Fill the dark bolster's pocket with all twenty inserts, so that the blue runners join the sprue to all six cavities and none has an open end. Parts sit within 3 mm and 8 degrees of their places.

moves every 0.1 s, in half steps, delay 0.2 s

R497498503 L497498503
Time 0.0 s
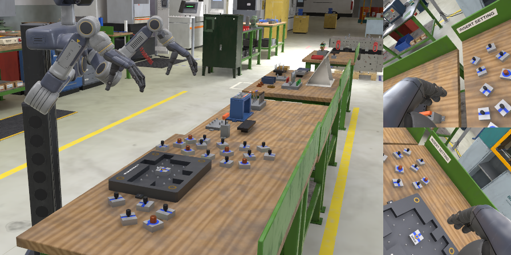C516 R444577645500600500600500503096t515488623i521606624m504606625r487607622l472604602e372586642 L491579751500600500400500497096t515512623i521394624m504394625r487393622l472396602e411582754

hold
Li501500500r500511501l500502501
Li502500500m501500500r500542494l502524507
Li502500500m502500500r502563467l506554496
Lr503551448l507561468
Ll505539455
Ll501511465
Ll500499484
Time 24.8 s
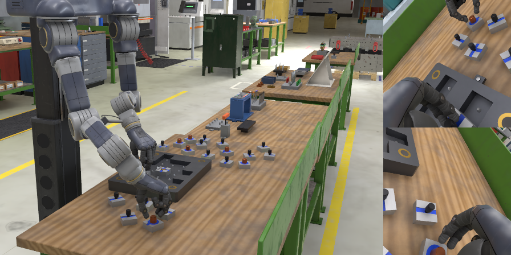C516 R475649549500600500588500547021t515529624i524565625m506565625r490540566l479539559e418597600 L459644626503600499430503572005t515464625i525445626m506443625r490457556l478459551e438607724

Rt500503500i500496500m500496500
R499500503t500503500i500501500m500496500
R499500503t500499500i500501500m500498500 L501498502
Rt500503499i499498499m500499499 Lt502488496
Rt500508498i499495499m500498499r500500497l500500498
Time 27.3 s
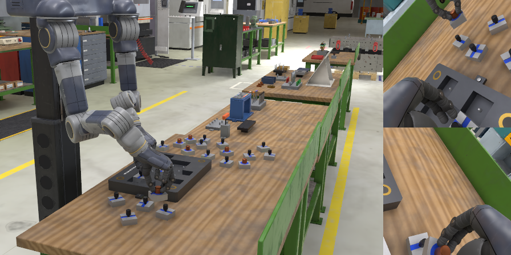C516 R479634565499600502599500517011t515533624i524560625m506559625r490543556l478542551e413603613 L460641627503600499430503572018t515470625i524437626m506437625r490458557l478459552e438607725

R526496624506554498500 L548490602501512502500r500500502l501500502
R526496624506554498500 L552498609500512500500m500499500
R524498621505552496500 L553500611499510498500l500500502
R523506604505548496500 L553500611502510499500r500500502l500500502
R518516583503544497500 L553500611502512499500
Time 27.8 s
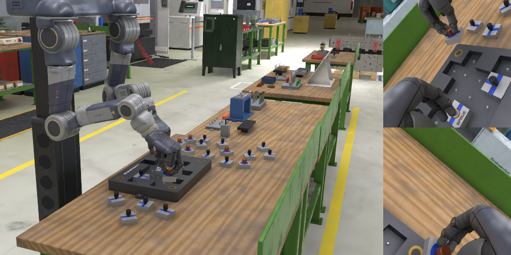C516 R485633599503600506595499468011t515533624i524560625m506559625r490543556l478542551e392607629 L472637653502600498437503577022t515472624i523435626m507434625r490459562l479460557e419605739

R510526549503534497500 L554500608502514499500r500500502
R503528520503522497500 L552500609502512499500l500500501
R498518505502512499500 L552500609500512500500r500501501
L550500610500512500500r500501501
L552498609502512499500
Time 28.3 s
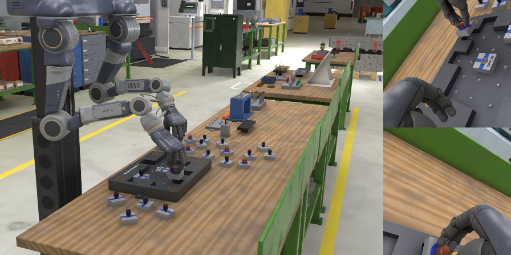C516 R489639615508599507581498441011t515533624i524560625m506559625r490543556l478542551e387607629 L486637683502600499445502584022t515472624i523434626m507435625r490459565l478460559e406601742

L553500611503512501500l501501500
L553500611503512501500
L552500609503512501500
L552500609502512499500
L550500610502512499500
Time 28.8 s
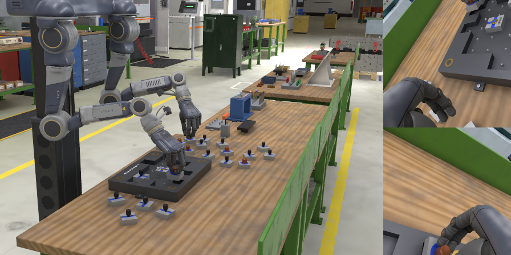C516 R489640615507599507580498440011t515533624i524560625m506559625r490543556l478542551e387607629 L501637714501600499455502589022t515472624i523434626m507435625r490460566l479461559e416606730

L551500612503510501500
L552500609503510501500
L546506596503510501500
L535514579504510501500
L519522550504508501500
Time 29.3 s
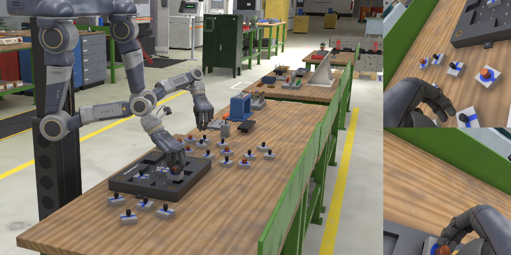C516 R489640615507599507580498440011t515533624i524560625m506559625r490543556l478542551e387607629 L515638743501600498464503593022t515472624i523434626m506435625r490460566l479461559e452605720

L508526523
L500518506503502501500
R497498499
L497498499502500499500
hold
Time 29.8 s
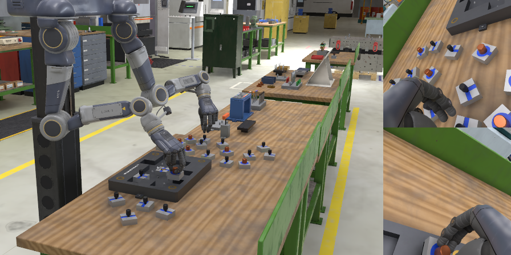C516 R489640615507599507580498440011t515533624i524560625m506559625r490543556l478542551e387607629 L519643752500600499469501595022t515472624i523434626m506435625r490460566l479461559e463601725

hold
hold
R497498497
L497498499
hold
hold
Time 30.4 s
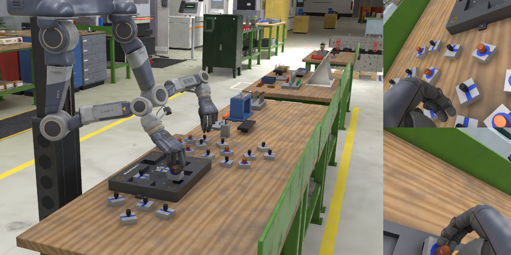C516 R489640614507599507580498440011t515533624i524560625m506559625r490543556l478542551e387607629 L519643752500600500469500595022t515472624i523434626m506435625r490460566l479461559e463601725

hold
R497508499503500501500 L497512499500492500500
R497516497 L497524499500484500500t500496500i500505500m500504500
R497514497503500501500 L497528499500488500500t500495500i500506500m500505500
R497508497 L496526499500494500500t500495500i500506500m500505500
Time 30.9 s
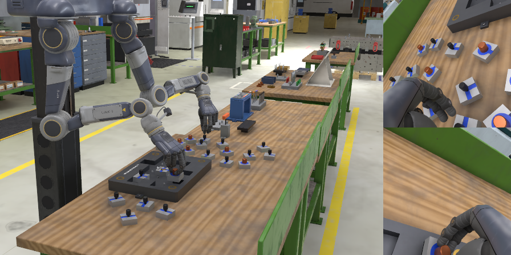C516 R489641614506599508580500440011t515533624i524560625m506559625r490543556l478542551e387607629 L519645752500600500465500594022t515472624i523435626m506435625r490460566l479461559e462601725

R497502497 L497522499t500495500i500507500m500505500
R497498497 L497514499t500496500i500506500m500505500
R497500499496500501500t502510497 L497506499t500500499i500507499m500505500
R500504500492500503500 Lt500498500i500503499m500501500
R501508504491500503500 Lt501493498i499503499m500502499r500500499
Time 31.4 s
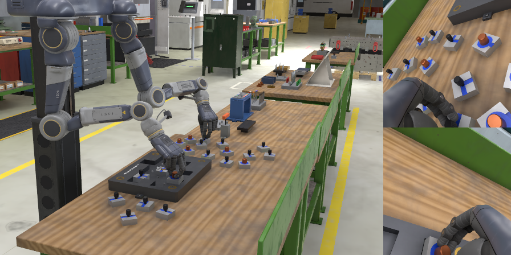C516 R489643614506599509580500440011t515533624i524560625m506559625r490543556l478542551e387607629 L519651752500600500461500592008t515466625i524444626m507442626r490460566l479461559e460602724

R502512506489500504500 Lt501488497i499504498m499503498r500500497l500500498
R501514504491500503500 Lt501490497i499504498m500502498l501500497
R499512503494500502500 Lm500503498r500500497
R499506503 Lr500500497l501499497
Lt501492498r500500497
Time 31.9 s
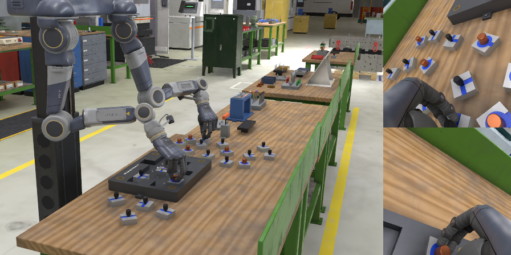C516 R489647614503600500580498440011t516533624i524560625m506559625r490543556l478542551e388607628 L519651752500600500461500592006t515465624i524445625m506443625r490460563l479461557e460602724

hold
Lr500500497l500500498
R497500499t501508498i499496499m500497499 L498496501
Rt500503500i500499500m500499500 L498480501
R496498499t500499500i500501500m500501500 L497460499r499499499l500499499
Rt500498500i500502500m500502500 L494436489t501491497m499504498l500499499
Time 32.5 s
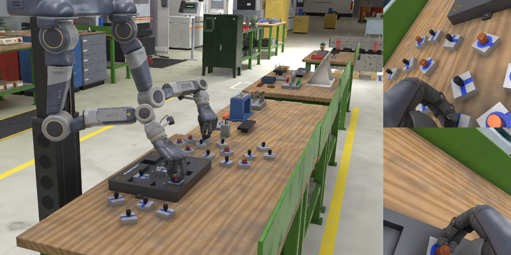C516 R489647614503600500580498441011t516533624i524560625m506559625r490543556l478542551e388607628 L519651752500600500461500592006t515464624i524445625m507442625r491460559l479460553e460602724

R497496499t500497500i500503500m500503500 L486422477i499505498m499505498r499499499l500499499
R497482499t500496500i500504500m500504500 L471432446501500502500t501490497r500499499l500499499
R494468496t500497500m500504500r500500501l500500501 L456452416i498506498l500499499
R484458478500502500500m500503500r500498504l501498503 L447474400t501490497m500505498r500499499
R472456455m500501500r500499503l501497504 L443490395499500503500r500499499
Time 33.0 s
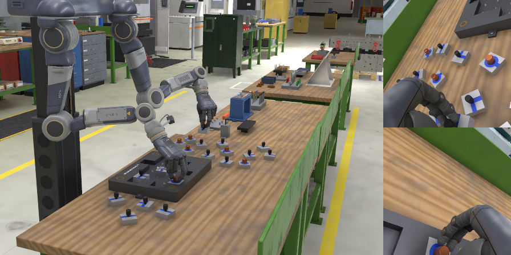C516 R489645614503600499580498441020t516529624i524564625m506564625r490543556l478542551e388607628 L515635744499600500461499592005t515464624i524445625m506442625r490459557l478459552e453605720

R455470431501502502500r500498506l501497504 L444498392r500499499
R444488411501504502500t499500500l500499505 L444498392499500503500
R442496404500506500500r500500504 L444498392499500503500
R441498402r500500502l500501503 L446500392
R441498402499504503500r500500502 L446500392499500503500
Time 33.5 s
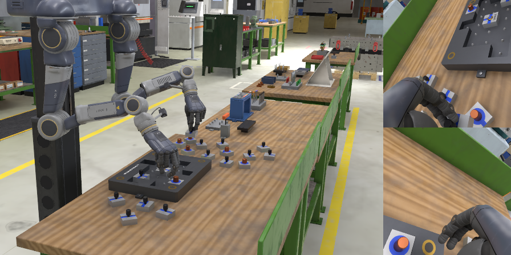C516 R481638600502600500579499439022t516528624i524566625m506565625r490540562l479538556e384607630 L502633718497600501461498592005t515464624i524445625m506443625r490458556l478458551e428607724

R439500402499504503500 L446498392
R441500402500504500500r500500502 L446498392498498501500
R442500406500504500500 L444498392499498503500
R449506418499504503500 L445498394
R459518436499504503500 L447498393498500501500
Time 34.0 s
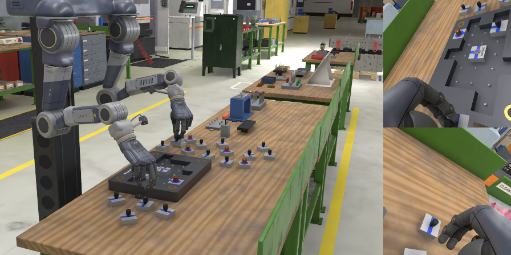C516 R465637573501600500576499436022t515528624i524566625m506565625r490541565l479539559e384607634 L487633688495600501461497592005t515464624i524445625m506443625r490458556l478458551e414604737

R474526460500504500500 L447498393499500503500
R486526484 L446498398
R494516496 L453504411
L461512429496500501500
L477522457497500503500t500490496i499505498m500506497r500499500
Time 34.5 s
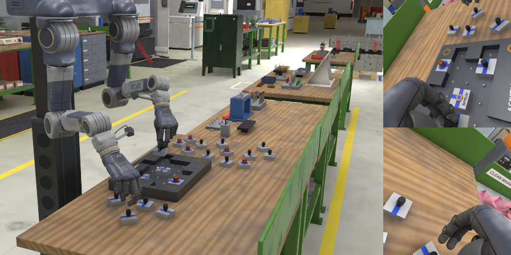C516 R456643558500600500574500433022t515528624i524566625m506565625r490541566l479539559e389607633 L473633658493600501461496592005t515464624i524445625m506443625r490458556l478458551e421606738

L490526482
L497516497
hold
hold
hold
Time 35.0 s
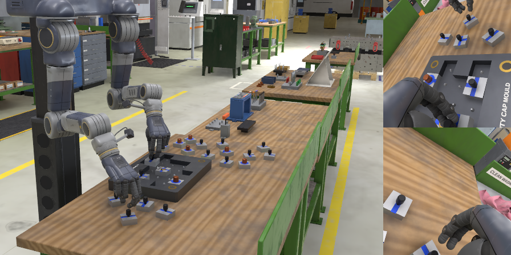C516 R456643557500600500574500433022t515528624i524566625m506565625r490541566l479539559e389607633 L467639647491600500461496592005t515464624i524446625m506443625r490457556l478458551e425606736

hold
hold
hold
R499498504 L499498504
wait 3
R498512501 L499508503496506501500
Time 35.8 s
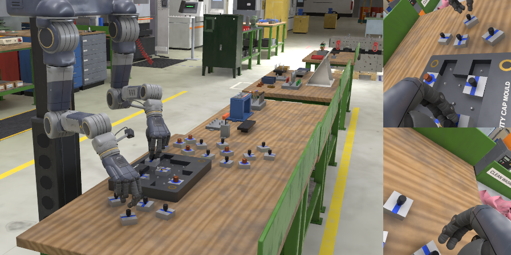C516 R456643558500600500574500433022t515528624i524566625m506565625r490541566l479539559e389607633 L468639647491600500461497592005t515464624i524446625m506443625r490457556l478458551e425606736

R499524503t500504500i500496500m500496500 L501518502493512504500
R499530503t500505500i500495500m500495500 L501516502
R499530503i500495500m500495500 L501508502
R499522503t500504500i500495500m500495500 L500502500
R498514501t500504500i500495500m500495500 L502500499
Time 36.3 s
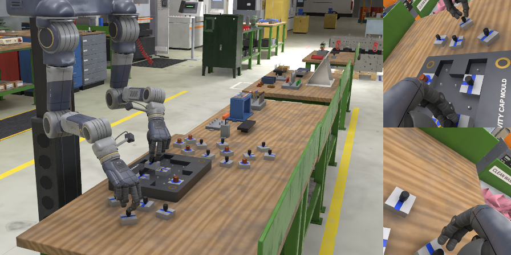C516 R456648558500600500574500433016t515531624i524563625m506562625r490541566l479539559e388607634 L468642647489599498466499594005t515464624i524446625m506443625r490457556l478458551e424606736

Rt500504500i500495500m500499500 L500500500499502496500
Rt500502500i500494500m500501500 L499504503496502493500
R499500503t500503499i499498499m500498499r500500499 L493508504494500489500
R499500503t501508497i499497498m500495498r500500497l500500498 L491512505495498487500
Rt501505498i499499499m500497499 L493514504497500491500
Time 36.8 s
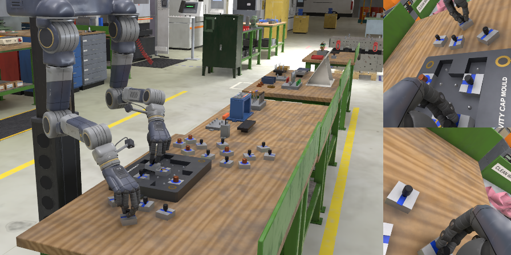C516 R456651558500600500574500433008t515535625i525557626m506559625r490541566l479539559e387607634 L468643647492600496467501594005t515464624i524446625m506443625r490457556l478458551e423606737

Rt501506498i499498499m500497499r500500497l501500497 L494512502496500495500
Rt501507498i499497499r499500497 L497508503
Rl501501498 L499502503
Rr500500497l500500498
Rl500500498
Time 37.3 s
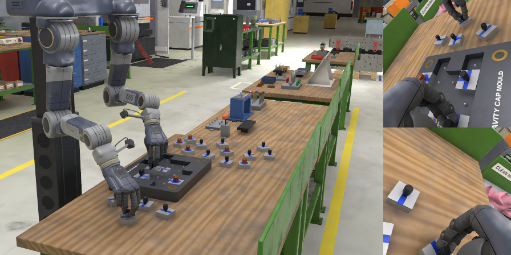C516 R456652558500600500574500433007t515535624i524556625m507558625r490541562l479539556e387607634 L467647647499600493467506594005t515464624i524446625m506443625r490457556l478458551e420605741

R498494501r500501497l500500498 Lt500492498i499503499m500505498
R499480503 Lt500497499i500501499m500502499
R499458503m499496499r500501498l500501498 Lt500501500i500499500m500499500
R501434510499494498500t501508498i499496499m499495498r500501498 L499498503t500502500i500498500m500498500
R502420525499486498500t501509497i499495498 L499494503t500503500i500497500m500496500
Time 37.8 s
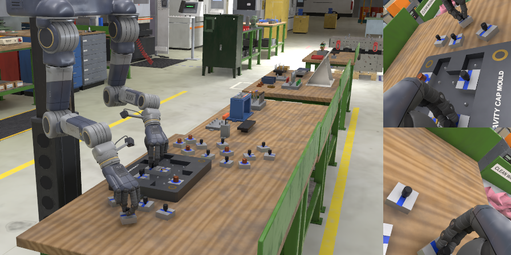C516 R456649558500600500574500433007t515536624i524557625m507558625r490541558l479540553e387607634 L467647647499600493467506594006t515465624i524445625m506443625r490457556l478458551e420605741

R504432562501476497500t501510497m500495497r499501499l500501499 L499480503t500504500i500496500m500496500
R506452597501468496500 L500466506t500503500i500496500
R508474618501466496500t501511497i499494498m500494498r500501499l500501499 L512458528502498499500t500501500i500495500m500498500r500501501l500501501
R508490624502466495500 L526460557502496499500t500503500i500494500m500496500r500500503l500502504
R511498625502466495500 L540476586502492499500t500505500i500493500m500495500r500501504l500501503
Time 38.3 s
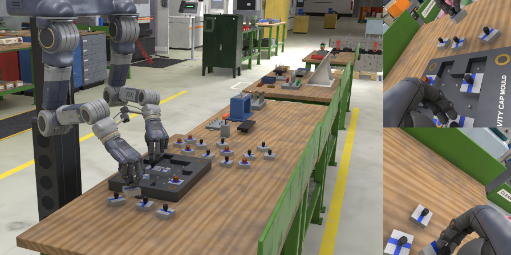C516 R458633573503600500586498449006t515536624i524556625m506557625r490542556l478542551e383606636 L468642648499600493466506594015t515469624i524440625m506438625r490457556l478458551e420605741

R512500623502466495500 L550492603502490499500r500503504l501501505
R512498623503466497500 L556498610504490499500r500502505l501501504e467488514
R510498623505468496500 L557500612504490501500r500501505l501501504
R510500621505468496500 L555500612504488501500l500500502
R508500618504466494500 L555500610504488499500l500500501
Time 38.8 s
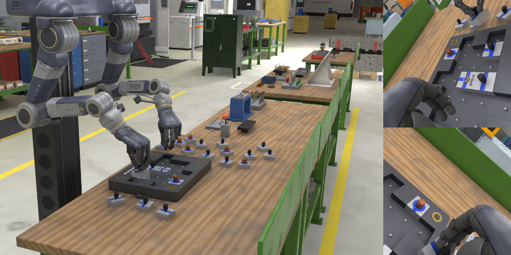C516 R461633607506600504598495479005t515536624i524556625m506557626r490543556l478542551e365601640 L480637674500600496459504591026t515474624i524432625m506433625r490460563l479461558e412602745

R508506605503468497500 L555500610504490499500r500500501l500500501
R508514584503474497500 L554502608504490501500
R504524549503480497500 L549508593503490501500
R501528521504486499500 L538518574503490501500
R499518504 L522526547504492499500
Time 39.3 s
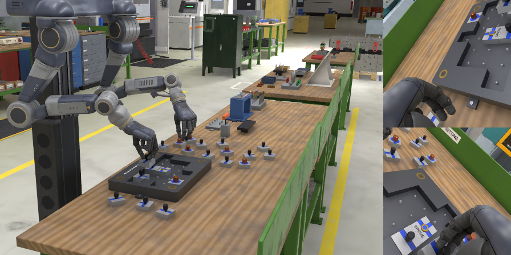C516 R463636635507599509599492507005t515536624i524556625m506557626r490543556l478542551e358598636 L495638704500600498450502586027t515474624i524432625m506433625r490460565l479461560e410603739

L510528522504496499500
R497498499499500498500 L501518508502498499500
hold
hold
hold
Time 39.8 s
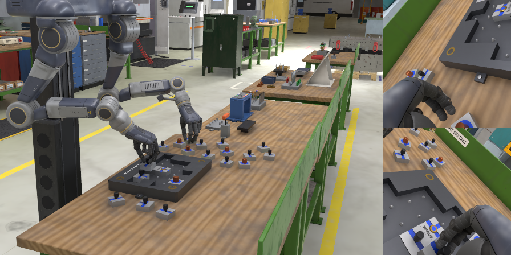C516 R463639636508599510599491511005t515536624i524556625m506557626r490543556l478542551e358598635 L500643713500600500446500584027t515474624i524432625m506433625r490460565l479461560e413604734

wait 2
L499498498
hold
L497498499
L497500499
Ri498495498m500493496
hold
